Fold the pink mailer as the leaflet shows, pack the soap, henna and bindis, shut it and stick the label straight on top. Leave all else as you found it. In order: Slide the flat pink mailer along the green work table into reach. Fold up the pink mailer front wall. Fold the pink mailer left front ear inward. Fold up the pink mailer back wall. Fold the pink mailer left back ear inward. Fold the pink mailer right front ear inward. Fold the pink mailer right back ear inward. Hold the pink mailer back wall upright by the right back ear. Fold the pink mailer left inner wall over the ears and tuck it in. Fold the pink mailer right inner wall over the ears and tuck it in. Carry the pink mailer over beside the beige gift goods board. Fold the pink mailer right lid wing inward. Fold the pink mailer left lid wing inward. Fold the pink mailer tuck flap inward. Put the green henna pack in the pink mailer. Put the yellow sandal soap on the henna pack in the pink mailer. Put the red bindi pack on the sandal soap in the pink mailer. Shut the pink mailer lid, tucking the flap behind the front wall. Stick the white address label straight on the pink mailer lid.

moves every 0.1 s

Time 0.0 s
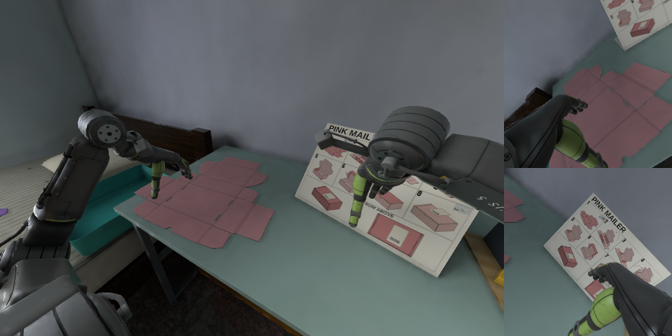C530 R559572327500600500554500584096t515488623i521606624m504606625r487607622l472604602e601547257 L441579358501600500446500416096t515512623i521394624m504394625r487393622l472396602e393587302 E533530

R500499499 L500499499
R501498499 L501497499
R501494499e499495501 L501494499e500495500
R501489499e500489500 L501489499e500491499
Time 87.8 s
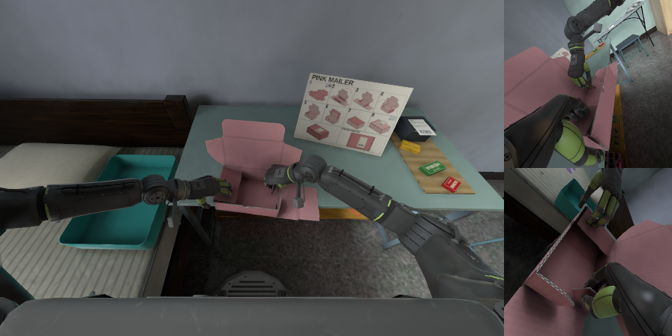C553 R521654340511597522405504530000t517545622i521557625m505555625r488552622l472555609e597604275 L468647324523597512413525459072t515496624i521410625m504409625r487410622l472408608e379573275 E500553

L498498508496514510500
Rr500498499 L499499510497516508500
L500499510497516506500t500498500i500502500m500504501r500502500l500501501
L502499509498514504500t500492501i500505501m500503501
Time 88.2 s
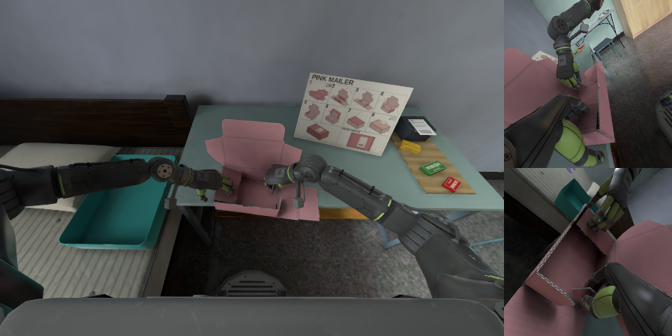C553 R521653340511597522405504530000t517545622i521557625m505555625r488552622l472555609e597604275 L467646328512599502403512481076t515498624i521409625m505406625r487408622l472406608e383569283 E500553

L504499509499511503500t501481500i500510501m500506501r500505500l500504502
L504500509500509503500t501470497i500516500m500509500
L504501509500508502500t503462491i499521498m500513499
L502501506500505501500t499513500i500496499m499503500
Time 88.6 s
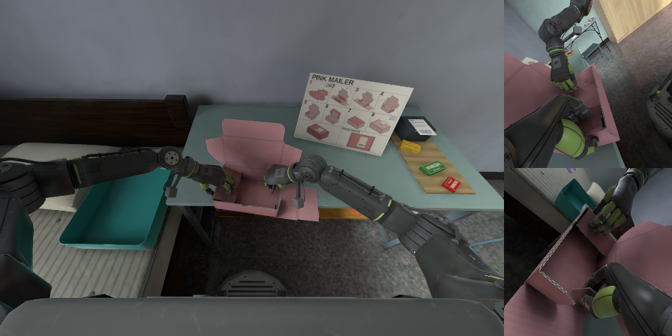C553 R521654340511597523405504530000t517545622i521557625m505555625r488552621l472555609e597604275 L468647332509600500401509495038t517473623i521424626m505417625r487412622l472410609e388571288 E500553

Lt498522500i500490499
Lt498526501i500487500
Lt499510500i500495500m500498500
Lt500500501i500500501m500498500
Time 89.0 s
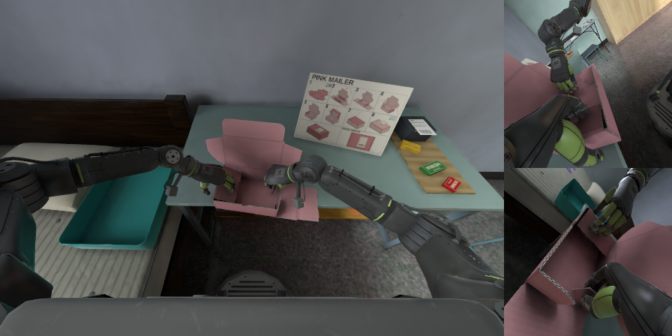C553 R521654340511597522405504530000t517545622i521557625m505555625r488552621l472555609e597604275 L469647332509600501401509495070t515497624i521411625m504413625r487412622l472410609e389572288 E500553

Lt500496500i500502500
Ri498473485r500499500 L500500500500500501500t500496500i500503500m500503501r500503500l500502500
L502501503498506501500t500496500i500503500r500504500l500504500
L504503507496513501500t500496500i500505500m500505500r500505500l500504500
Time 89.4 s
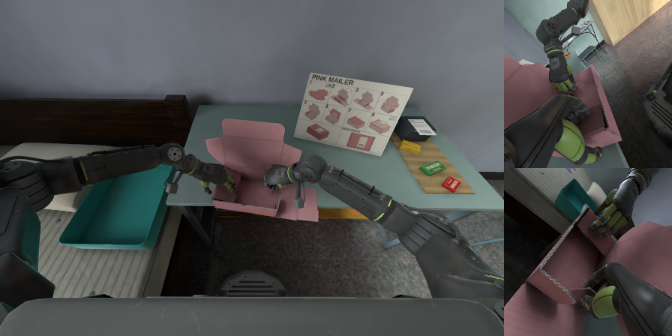C553 R521654340511597523405504530000t517545622i521557625m505556625r488553622l472555609e597604275 L469647333508600498400508501062t515492625i521415626m504415626r487416622l472414609e390572290 E500553

L505505509494515501500t500496500m500505500r500504500l500504500
Rr500499500 L505508508492513502500t500496500i500504500m500505500r500505500l500505500
L503510504492509504500t500496500i500505500m500500501r500504500l500505500e526504518
Rr500501500 L501512500492504505500t500496500i500505500m500498500r500505500l500504500
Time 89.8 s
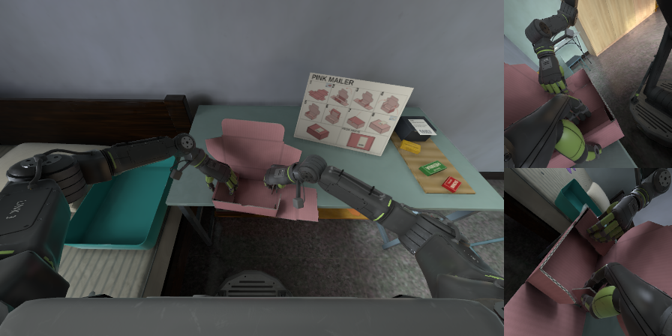C553 R521654340511597522405504530000t517545621i521557625m505556625r487553622l472555609e597604275 L471650335505599487402507516054t515488625i521420626m504419625r487421622l472419609e400576297 E500553

L498511498494501506500t500496500i500505500m500498500r500505500l500504500
L497509497496500506500t500496500i500505500r500501500l500505500
Rm500496498r500497499 L497506498498500505500t500496500i500505500l500504500
L497506499499500504500t500496500i500501500l500504500
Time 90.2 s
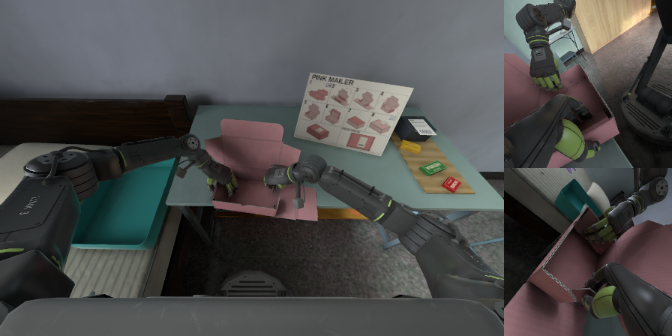C553 R521654340511597523405504530000t517545622i521557625m504556625r487554622l472555609e597604275 L470654335496598481401500517046t515482625i521426626m504417625r487422622l472425609e405577299 E500553

L497505499499500503500t500496500i500499500
L498504498500500503500i500502500m500501500r500501500l500498500
L500505498501500504500t500494499i500506499m500502500l500499500
L501505499501500504500t500502500i500500499m500507500r500502500l500495500
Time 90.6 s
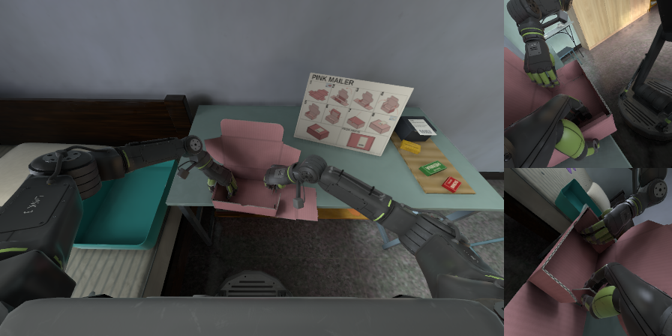C553 R521654340511597522405504530000t517545622i521557625m504556625r487554622l472555609e597604275 L469657334491598480402495517041t515479624i521427625m504418625r487423622l472425609e406577300 E500553

Rr501498500 L502505499501500503500i500498500
L503504499t500501500i500499500m500503500r500504500l500504500
Li500499501r500501500l500504500
Ri498474486r500500499 L500500499t500491499i500503500m500502500r500501500
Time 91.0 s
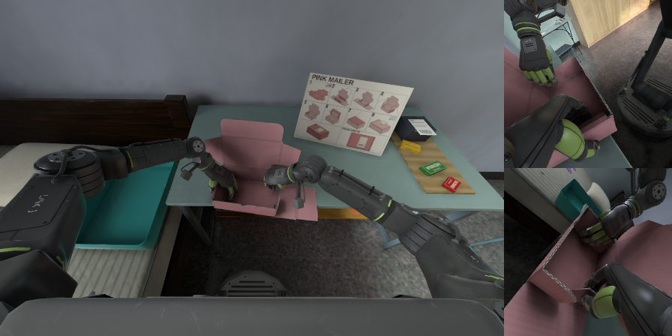C553 R521654340511597523405504530000t517545622i521557625m504556625r488554623l472555609e597604275 L470658334490598481402493517043t515481624i521425626m504423625r487425622l472426609e408577300 E500553

L498500499t501490498i500504499r500502500
L497500499t501489498i500505499m500503499l500501500
Rr500496499 L497500499t501490498i500505499m500504499r500503499l500502500
L497500500t500491498i500505499r500504499
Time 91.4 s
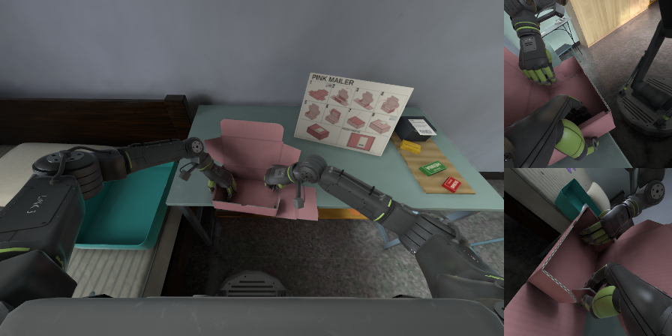C553 R521654340511597522405504530000t517545622i521557625m504556625r487554622l472555609e597604275 L468659334490598481402493517033t516474623i521428625m504426625r487427621l472428609e407577300 E500553

L497500500t500491498i500506499
Rr501499500 L497499500t500490498i500507499m500503499r500501500l500501500
L497499500t500490498i500507499r500501500
L497500500t500490498i500508499m500503500r500502500l500502500
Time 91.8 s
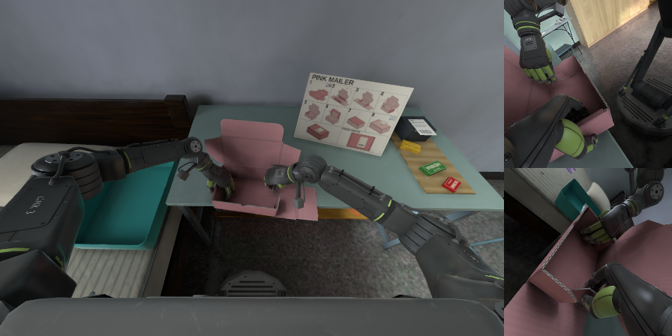C553 R521654340511597522405504530000t517545622i521557625m504556625r488554623l472555609e597604275 L467659335490598481402493517026t516470623i521430625m504428624r487428621l472429609e407577300 E500553

L497500499t500489498i499509499m500504500
L497500499t500488497i499510498r501503500l500502500
Lt500486496i499511497m500505499l500502500
Lt501485496i500512497m500506499r500503499l500503500
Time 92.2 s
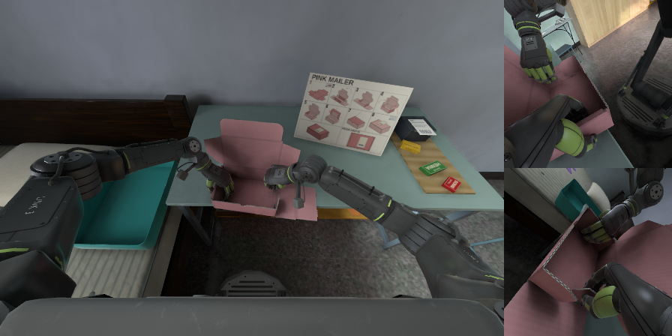C553 R521654340511597523405504530000t517545622i521557625m504556625r488555623l472555609e597604275 L467659335490598481402493517024t515469623i521431625m504430625r488430622l472431609e406577300 E500553

Lt501484495i500512497r500504499
Lt501483495i500513497
Lt501481494i500513497m500506498
Lt502480493i499514496m500506498
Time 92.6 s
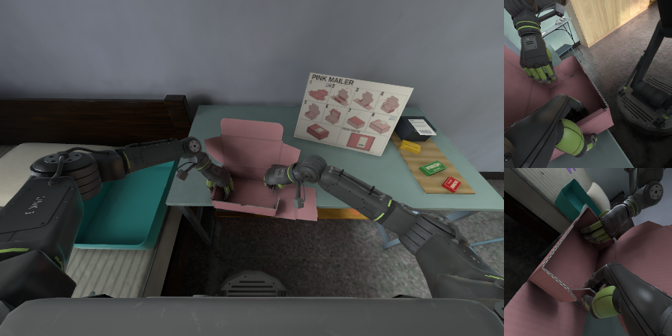C553 R521653340511597523405504530000t517545622i521557625m504556625r488555623l472555609e597604275 L466659335490598481402493517021t515468623i521433625m504432625r488432621l472433609e406577300 E500553

Lt502479493i499514496m500507498r500503499l501501500
R500500499 Lt502478492i499514496r500503499
hold
Lt502477491i500515495m501507498r500502500l500502500
